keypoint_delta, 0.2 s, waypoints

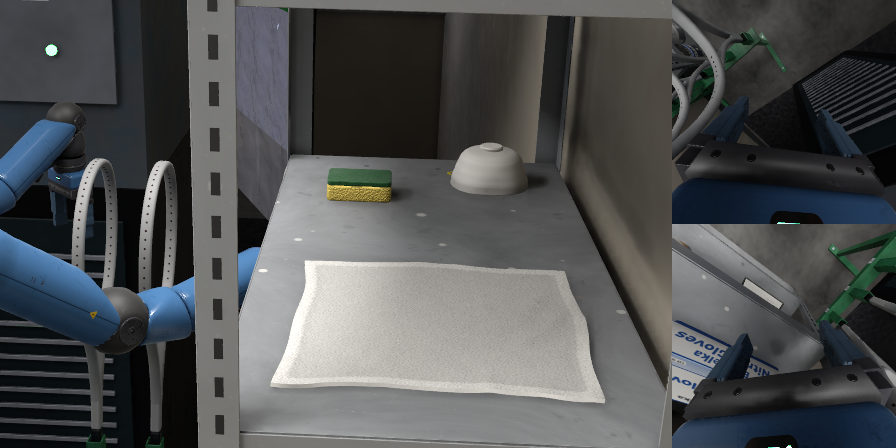R -69 875 1632, 0 100 0, -67 0 74, 94. L -524 774 2080, 0 100 0, -67 0 74, 94. Camera 1885, 1 34 94, 100 -2 0

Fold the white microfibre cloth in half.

R500501500500499500500499500 L500481500
